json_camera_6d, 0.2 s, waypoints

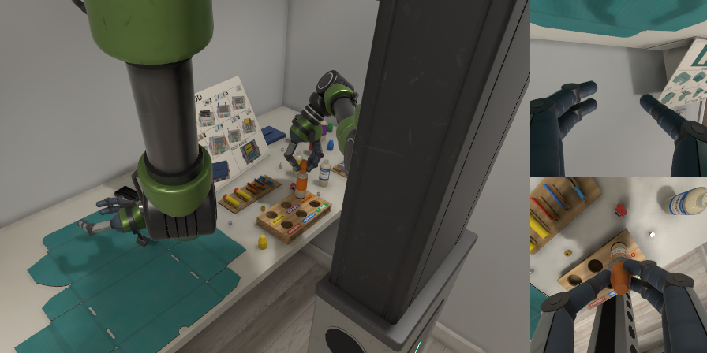R 108 -30 1087, -2 83 56, 96 -14 25, 12, tips 0 -15 144, 12 14 146, -12 14 146. L -414 94 917, -93 0 36, -32 45 -83, 50, tips 0 34 145, 12 -33 146, -12 -33 146. Base. Camera 1545, 3 -82 -57
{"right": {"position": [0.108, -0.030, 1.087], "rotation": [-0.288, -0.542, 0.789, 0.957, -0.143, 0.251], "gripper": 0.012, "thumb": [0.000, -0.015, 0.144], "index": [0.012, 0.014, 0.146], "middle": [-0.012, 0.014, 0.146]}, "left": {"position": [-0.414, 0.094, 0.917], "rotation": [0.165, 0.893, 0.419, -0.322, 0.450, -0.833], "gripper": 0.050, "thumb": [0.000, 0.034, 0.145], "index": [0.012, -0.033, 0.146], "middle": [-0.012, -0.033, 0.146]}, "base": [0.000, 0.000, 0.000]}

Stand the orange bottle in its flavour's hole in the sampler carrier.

{"right": {"position": [0.107, -0.022, 1.093], "rotation": [-0.288, -0.550, 0.784, 0.957, -0.139, 0.254], "gripper": 0.000, "thumb": [0.000, 0.002, 0.137], "index": [0.012, 0.003, 0.142], "middle": [-0.012, -0.002, 0.138]}, "left": {"position": [-0.413, 0.093, 0.917], "rotation": [0.165, 0.893, 0.420, -0.322, 0.451, -0.832], "gripper": 0.051, "thumb": [0.000, 0.035, 0.145], "index": [0.012, -0.033, 0.146], "middle": [-0.012, -0.033, 0.146]}, "base": [0.000, 0.000, 0.000]}
